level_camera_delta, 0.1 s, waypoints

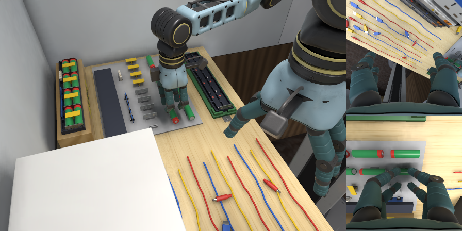R -1 505 525, 1 100 0, 31 0 -95, 13, tips 19 -15 131, 19 15 131, -19 15 131, -19 -15 131. L 145 293 218, 0 100 0, -73 0 68, 112, tips 19 66 131, 19 -66 131, -19 -66 131, -19 66 131. Base. Camera 561, 0 73 69, 100 0 0

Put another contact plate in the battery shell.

R440508492500501501501i500500500m500500500r500500500 L501500500 B501500500
